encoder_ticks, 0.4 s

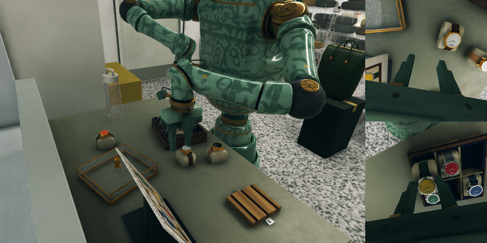R joints 99 11 -111 124 -126 85 100, 292 -13 123, -1 0 -100, 17 99 0, 36. L joints 61 49 -64 109 105 -116 2, 452 239 113, 1 -1 -100, -100 0 -1, 41. Torso joints 313. Base. Camera 783 761 539, -47 -73 -49, -85 52 3
3169,2172,782,3458,613,3019,3183,36,2747,2600,1323,3291,3247,733,2076,41,313,0,0,2048

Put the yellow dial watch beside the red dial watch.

3129,2163,747,3431,570,2995,3191,34,2747,2600,1323,3291,3247,733,2076,41,313,0,0,2048
